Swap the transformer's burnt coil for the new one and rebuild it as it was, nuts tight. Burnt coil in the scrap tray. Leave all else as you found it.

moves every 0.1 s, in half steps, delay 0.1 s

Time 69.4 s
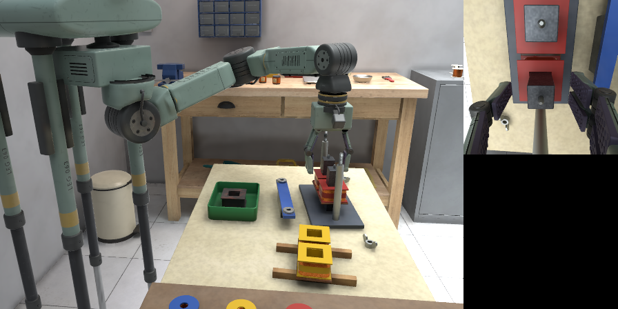C520 R554583463500600500400500502072e504536537

R498406494
R497408487
R492430470501502502500
R486450451500504500500
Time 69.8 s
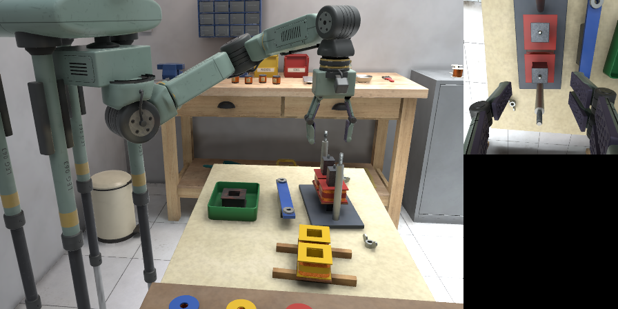C520 R553564459500600500400500503072e504527531

R480478428500506500500
R474498409500506500500
R472508397500506500500
R470510399500506500500
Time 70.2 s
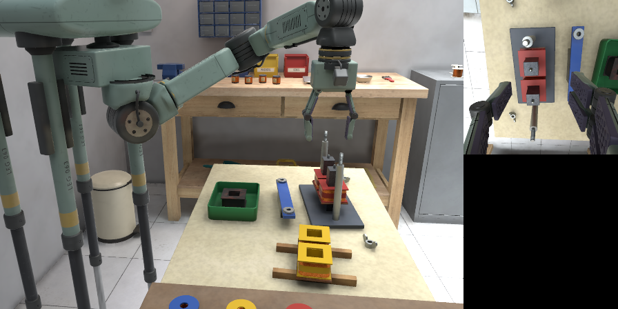C520 R548562441500600500400500507072e509524519

R470510399500506500500
R470512399500506500500
R470512399499506498500
R470512399499508498500
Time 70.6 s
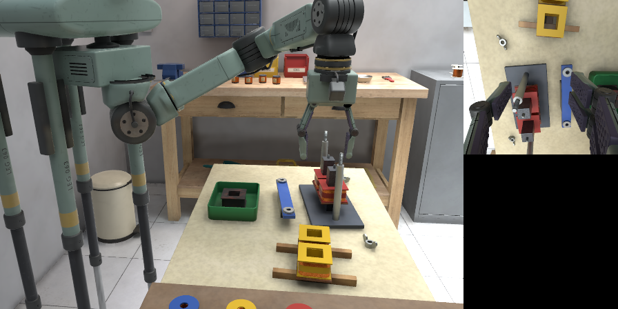C520 R541564419500600501401500512072e513524502

R470516399499508498500
R473526404500506500500
R477546419498504501500
R482566436497504500500
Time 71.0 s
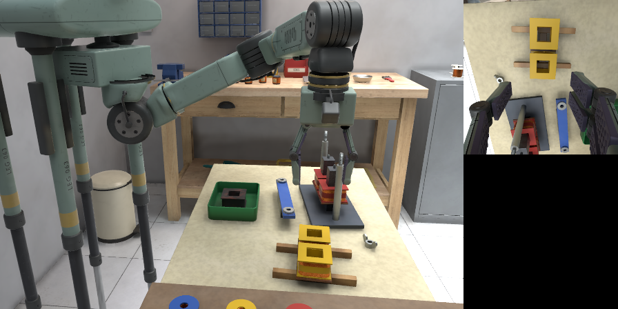C520 R535570399500600501401499516072e515526485

R489584457
R492586475
R496568490
R500540497
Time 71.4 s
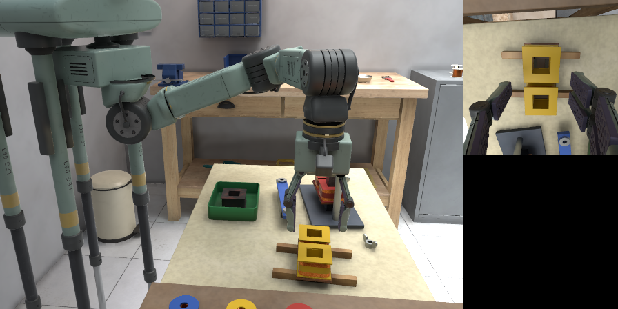C520 R533587392500600500402500517072e518534481

R500520500500502500500
hold
hold
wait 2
R502506511
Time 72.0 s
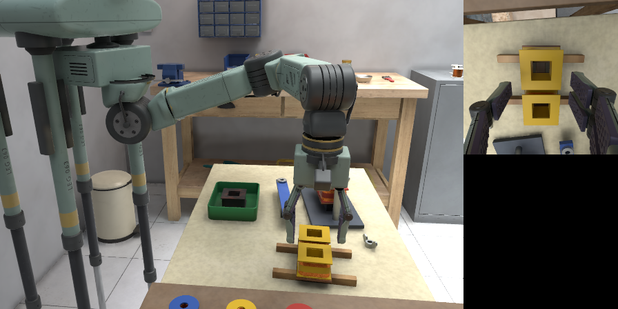C520 R533590392500600500402500518072e519535481

R503512521
R503520519
R502528511
R501542507
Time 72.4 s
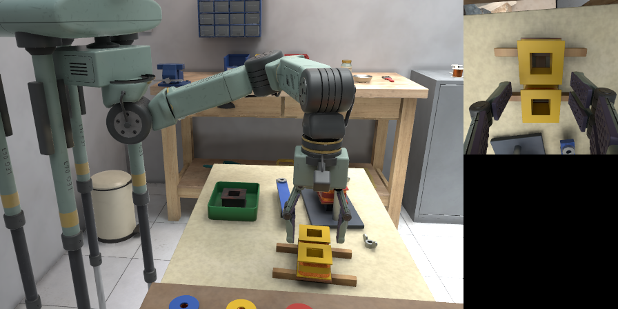C520 R534593395500600500402500518072e519536485

R501550502
R499542498
R499526498500500500482
R500512500
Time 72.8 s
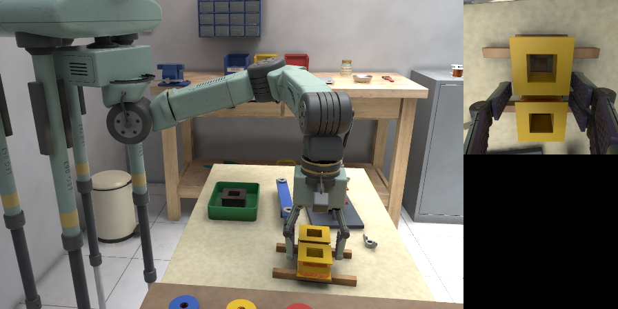C520 R534602396500600501402500518072e521540485

R500506500
hold
hold
R500488500500500500493
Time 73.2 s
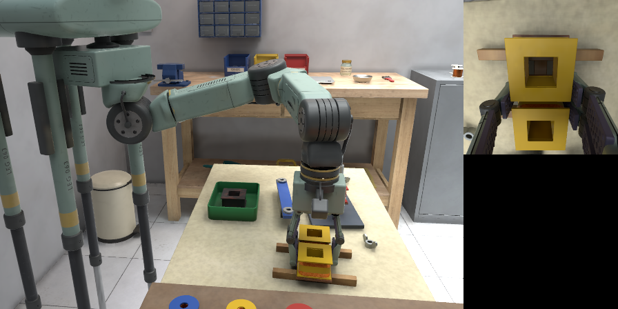C520 R534603396500600500402500518057e521541485

R500474500
R501446502
R501422504
R503402513500498500500
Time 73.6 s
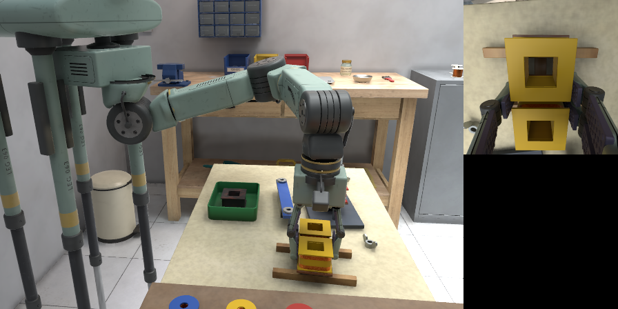C520 R534596396500600500402500518057e519536485

R507392520
R512392532500496500500
R515404545500496500500
R520424560500496500500
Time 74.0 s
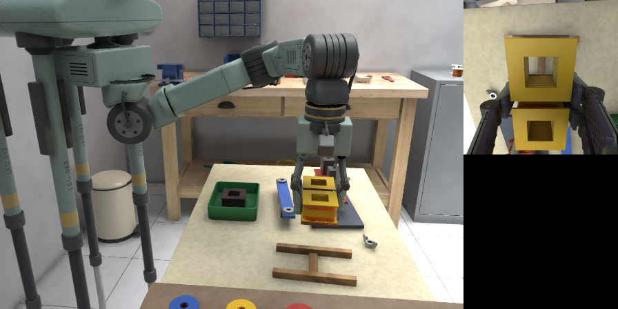C520 R536574402500600500401500516057e516527490

R525446571500494500500
R528460584500494500500
R532468594500494500500
R535468602501492502500e478486572
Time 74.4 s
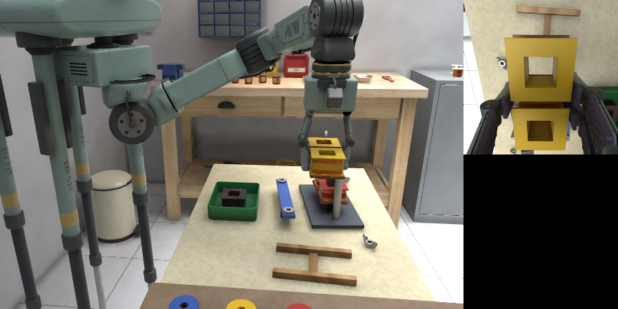C520 R541563418500600500401500512057e513523504

R534468600501492502500
R534470597502492499500
R533474593502492499500
R527488580
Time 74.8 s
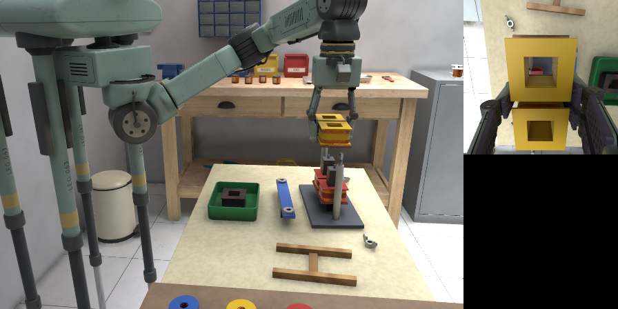C520 R549557440500600500400500506057e507521518

R520506562500496500500
R514532541500496500500
R509552526
R503566513
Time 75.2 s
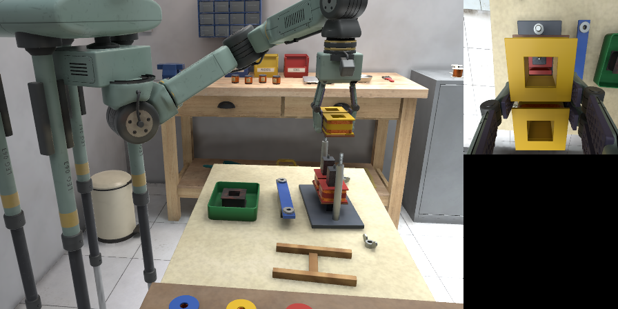C520 R553561452500600500400500503057e506525526

R501568504
R500554500
R500532500
R497512500
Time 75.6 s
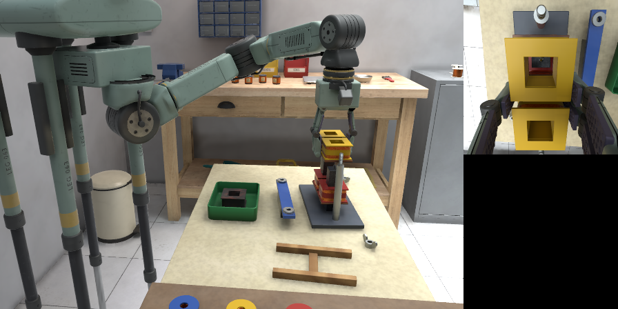C520 R554574453500600500400500503057e507531529

hold
R500496500
hold
R500498500
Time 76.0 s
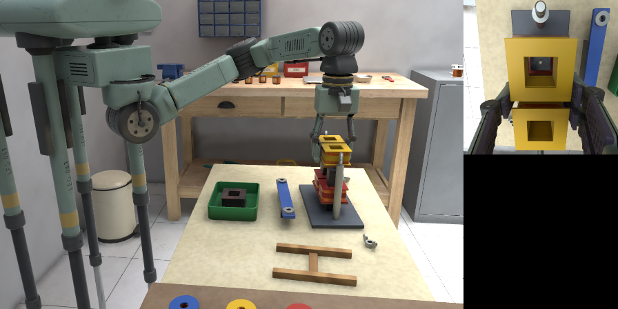C520 R553576453500600500400500503057e507531529

R500506500500498500500
R500514500
R500516500
R498514501
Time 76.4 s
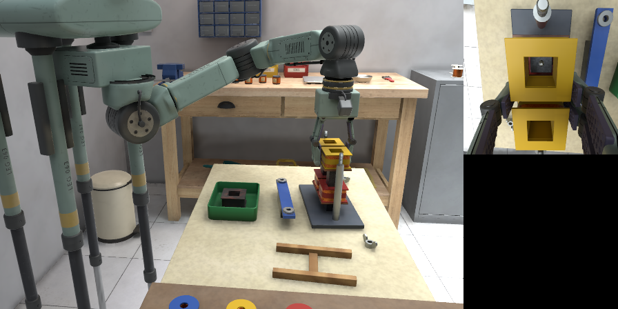C520 R554578453500600500400500502057e508532530

R498514501
R500518500
R500528500
R500534500
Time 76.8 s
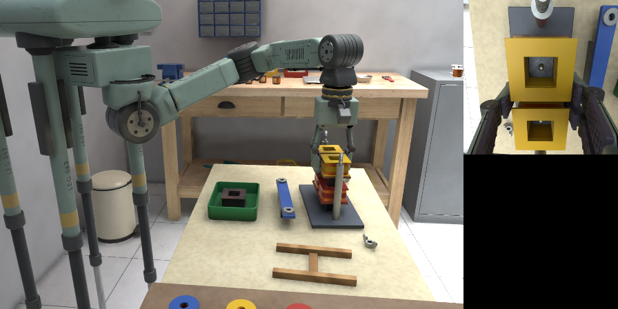C520 R553584453500600500400500502057e508535530

R500526500
R498516501
R498504501
hold
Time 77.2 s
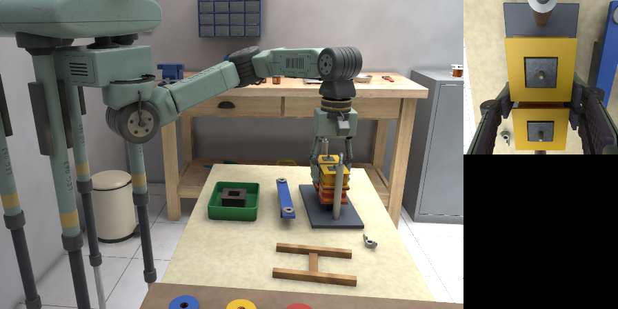C520 R553588453500600500400500502057e508537531

R500498500
hold
R500502500500500500515
hold
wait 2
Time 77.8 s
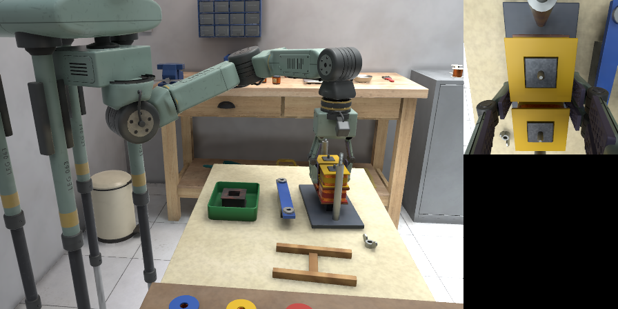C520 R553588453500600500400500502069e508537531

hold
hold
R500498500
R500486500
R500472500
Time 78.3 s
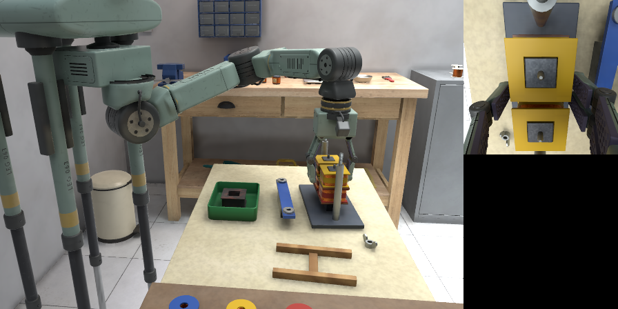C520 R553587453500600500400500502072e508536531

R500446500
R500428500
R496424498
R488438495
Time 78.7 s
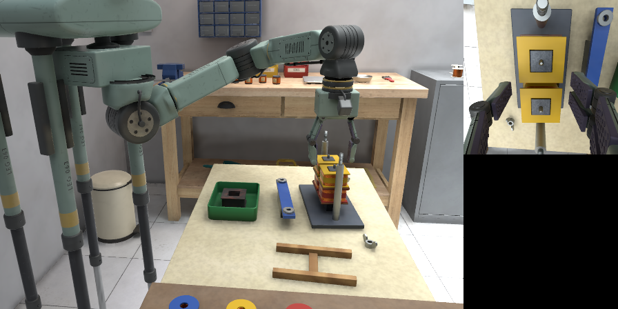C520 R553574453500600500400500502072e507530529

R474460488
R456486480500500500468
R437510473
R424528468
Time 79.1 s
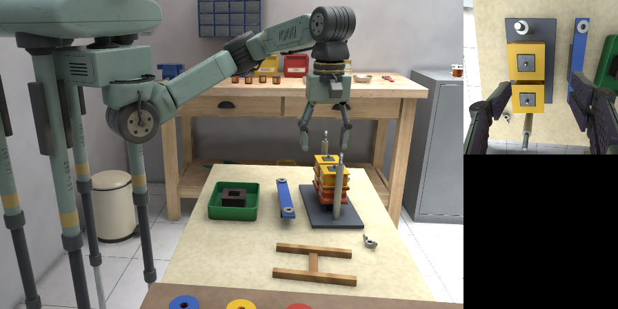C520 R544569449500600500400500502069e505527529

R424544468
R431558470
R449570478
R470572487
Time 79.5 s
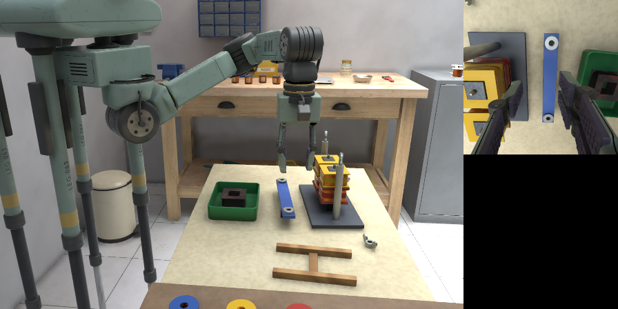C520 R529581443501600500400500502040e506529530

R485558495
R495538497
R499516498
hold
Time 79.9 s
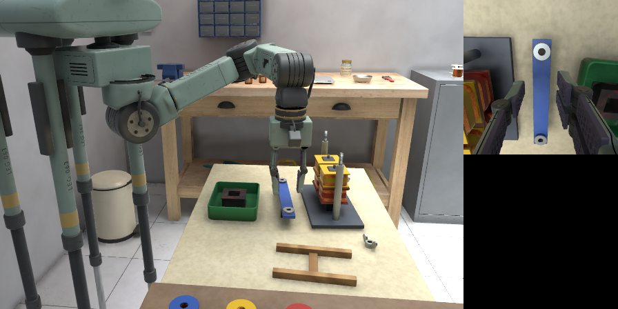C520 R527590442500600500400500502040e507533530

hold
R501500502
hold
hold
R501506507
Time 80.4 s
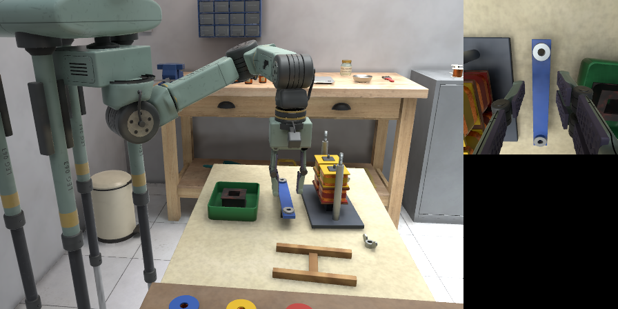C520 R528590442500600500400500502040e507533530

R500514516
R501526531
R501536541
R500542540
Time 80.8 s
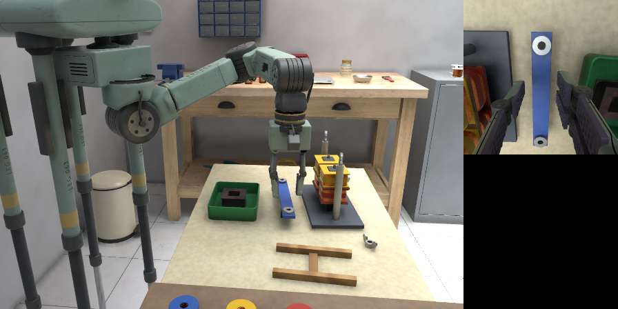C520 R528594447500600500400500502040e505536536

R501540528
R499530514
R500522506502500499477
R500512500
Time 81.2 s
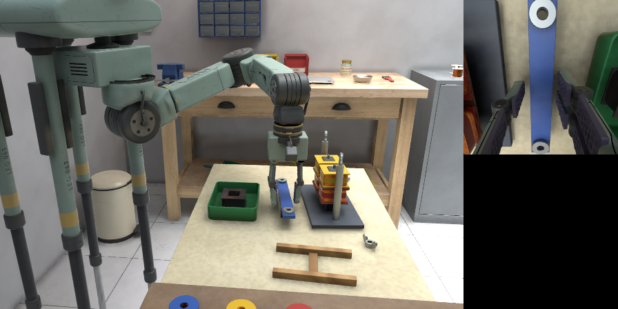C520 R528602452500600500400500502040e504539539

hold
hold
R500500500
hold
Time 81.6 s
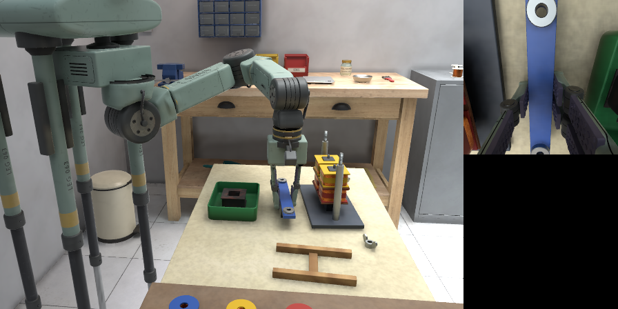C520 R528603452500600500400500502026e504539539

hold
R500488500
R502474499
R507444499
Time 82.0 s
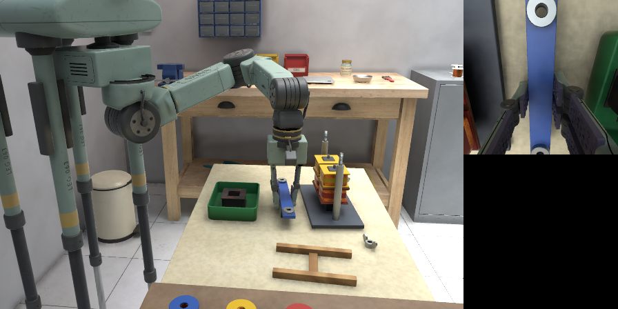C520 R528602452500600500400500502026e504538539

R511420501
R525398502
R541392502
R558396503
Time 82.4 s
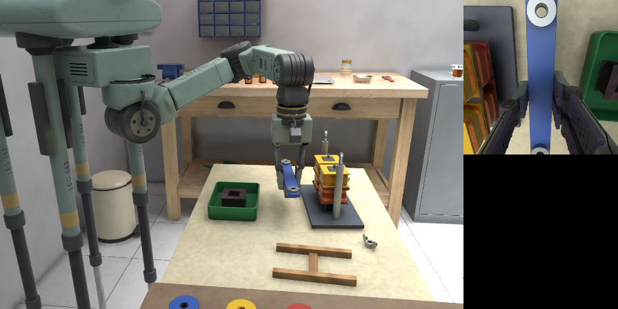C520 R532585452500600500400500502026e502531537

R569408504500500500500
R572424504
R566440503
R552466502
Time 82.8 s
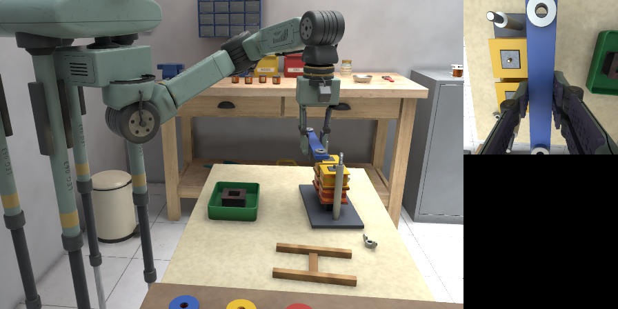C520 R546567453499600500400499502026e505526529

R538488501
R521508503
R508516501
R501510502
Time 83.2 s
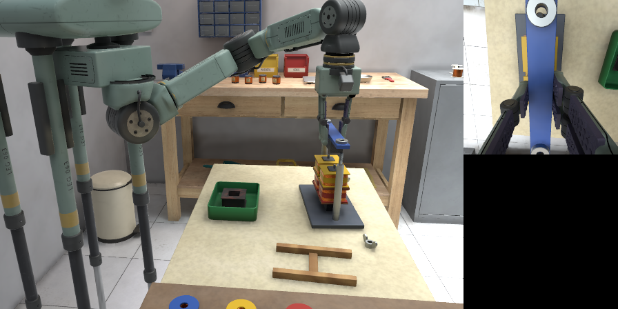C520 R553567453500600500400500502026e506527527

hold
hold
hold
R499496498
R499498498
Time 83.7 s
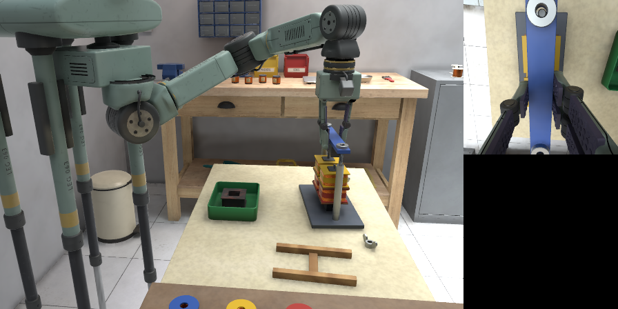C520 R554568453500600500400500502026e506527528

R499504498
R500506500
R498508501
R498510501
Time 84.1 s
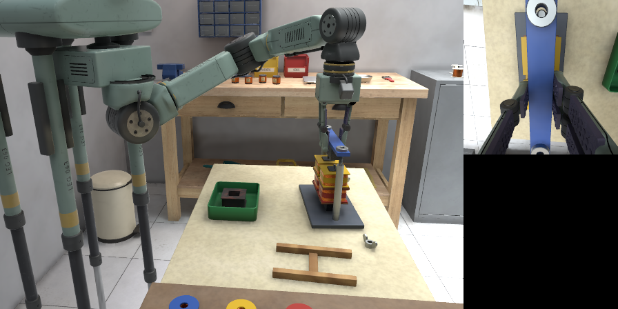C520 R554570453500600500400500502026e507528528

R500514500
R500518500
R498516501
R498510501
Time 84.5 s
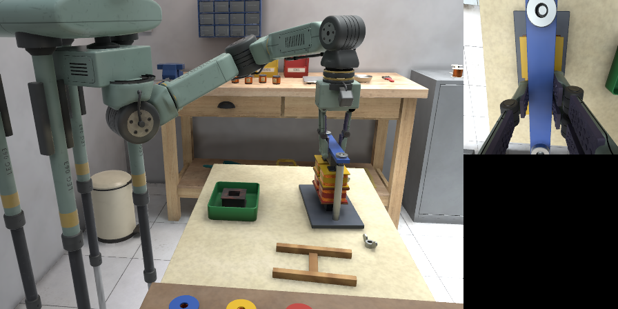C520 R553574453500600500400500502026e507530529

R500502500
hold
hold
R500502500500500500514
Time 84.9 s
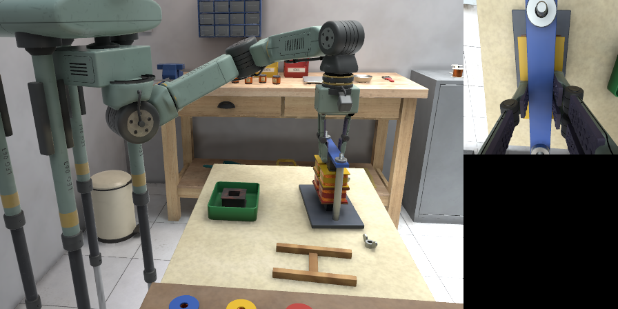C520 R553575453500600500400500502026e507530529

hold
hold
hold
hold
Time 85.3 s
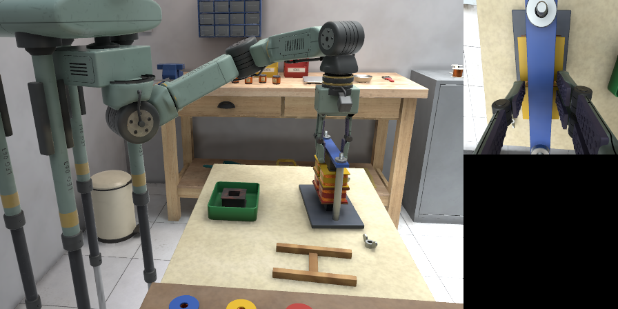C520 R553575453500600500400500502040e507531529

hold
R500494500
R500480500
R500458500
R500434500
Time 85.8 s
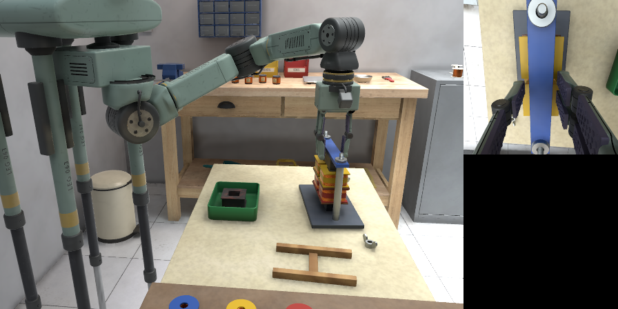C520 R554571453500600500400500502040e507529528

R501428504500498500500
R506442513500496500500
R516468531501492502492
R528490550500486500500
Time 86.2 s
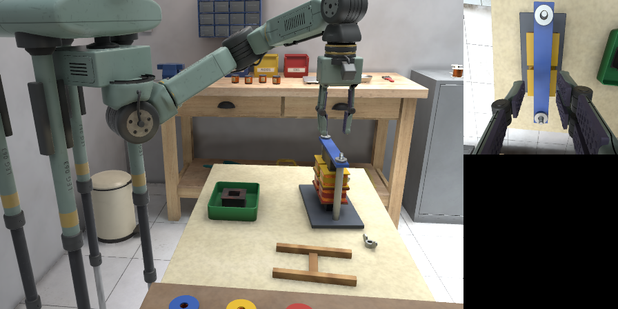C520 R555559456500600500400500499039e505524527

R538508568500480500500
R545518583500476500500
R548522588500474500500
R546524587500474500500
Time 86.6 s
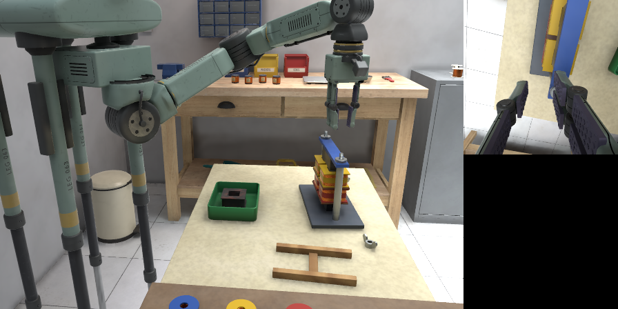C520 R564562473500600500402500482032e502526533

R539534575500478500500
R535552565502482499500
R526572549502486499500
R519590537500488500500
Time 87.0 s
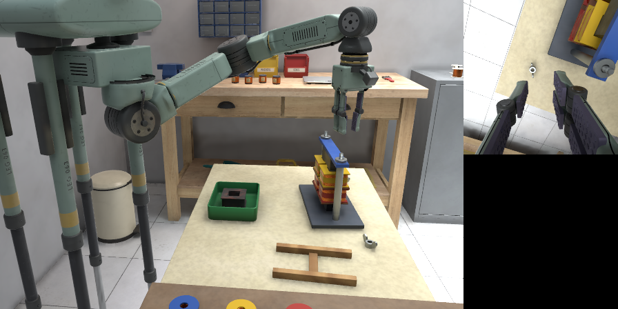C520 R572572487500600500405500468032e501532539

R512598524500492500500
R508594512
R502576506
R500552503
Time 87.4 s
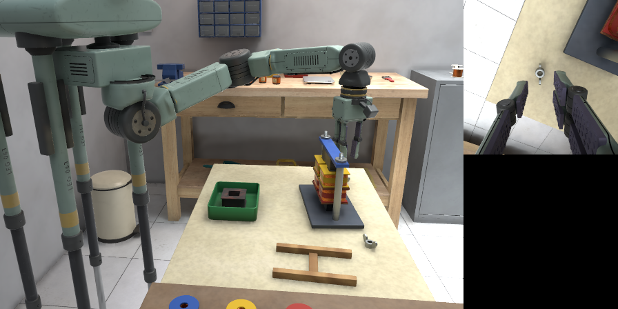C520 R574592491499600500406499465032e501541544

R500528500
R500512500
hold
hold
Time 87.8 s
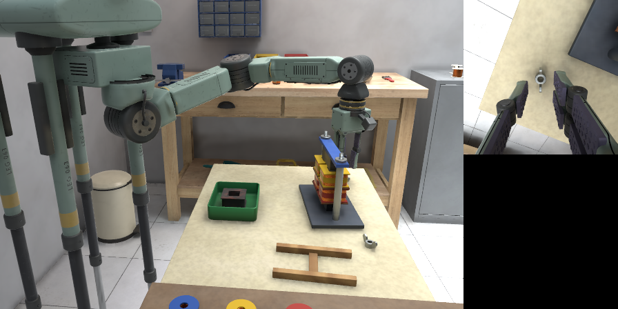C520 R574596491500600500406500465032e501543544

R500508500
R500518500
R500530500500498500500
R500536500
R500530500
